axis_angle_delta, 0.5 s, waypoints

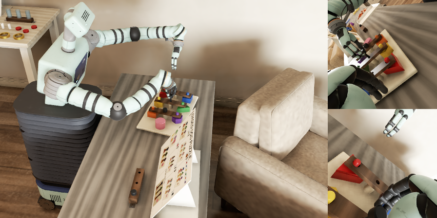R 608 53 100, 1 3 -100, 36 93 3, 17, tips 12 25 104, 17 55 105, 4 55 105. L 593 320 126, 0 0 -100, -1 100 0, 42, tips 12 -12 104, 18 -66 105, 3 -67 106. Base. Camera 814 -1521 1260, -12 78 -62, 99 16 1

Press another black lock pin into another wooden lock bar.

right position: 0.0 0.0 -0.7; gripper: 0.3; thumb: 0.1 1.2 -0.4; index: 0.0 -0.9 -0.3; middle: 0.0 -0.4 -0.2
left position: 0.0 0.0 0.0; gripper: 4.3; thumb: 0.0 0.1 0.0; index: 0.0 0.0 0.0; middle: 0.0 0.0 0.0
base: 0.0 0.0 0.0
